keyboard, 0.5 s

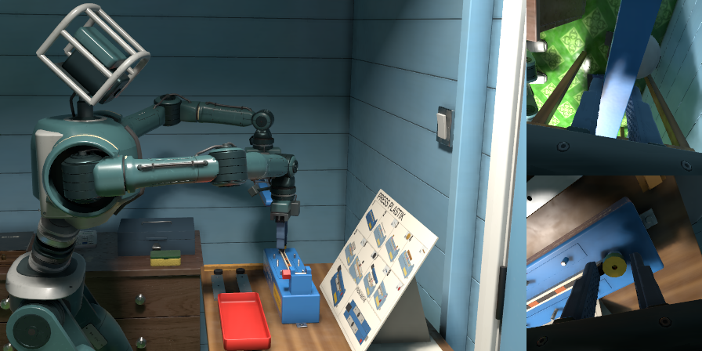R 59 575 1831, 0 100 0, 19 0 98, 33. L 5 505 2188, 0 100 -1, 99 0 12, 25. Base. Camera 1477, 0 21 98, 100 -2 0

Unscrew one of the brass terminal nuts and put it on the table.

R> e64 L> x25
